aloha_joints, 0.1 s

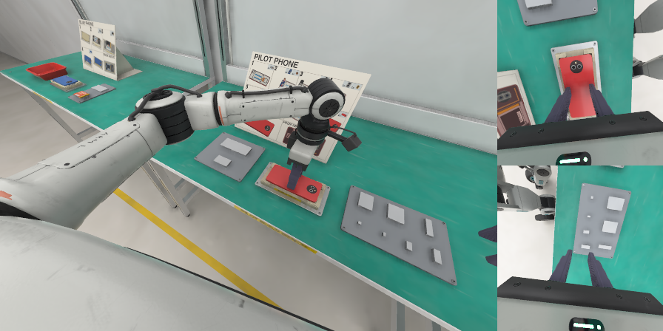R joints 119 79 -105 119 -79 99 -37, 358 -367 147, 0 0 -100, 98 -22 0, 40. L joints 82 7 -83 77 81 -95 147, 480 -17 45, 0 0 -100, -97 22 0, 46. Torso joints 296. Base. Camera 145 24 462, 62 20 -76, 31 -95 0
[1.439, 0.115, -1.442, 1.348, 1.419, -1.652, 2.563, 0.36, 2.076, 1.383, -1.830, 2.081, -1.375, 1.734, -0.646, 0.31, 0.296, 0.000, 0.000, 0.000]

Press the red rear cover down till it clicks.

[1.455, 0.115, -1.428, 1.348, 1.432, -1.671, 2.563, 0.67, 2.076, 1.382, -1.830, 2.080, -1.375, 1.734, -0.646, 0.31, 0.297, 0.000, 0.000, 0.000]
